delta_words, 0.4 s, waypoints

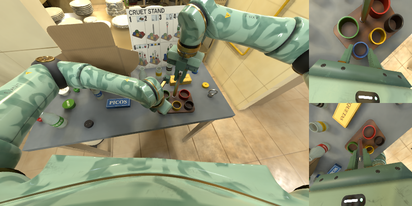R 104 322 314, 0 100 -1, 88 0 -47, 16. L 44 433 244, 30 90 30, 69 1 -72, 44. Base. Camera 470, 0 86 51, 100 0 0

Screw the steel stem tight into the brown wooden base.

R right 1 down 1 away 2 tipaway 1 cw 50 close 16 L near 2 tipaway 0 close 10 B500500500
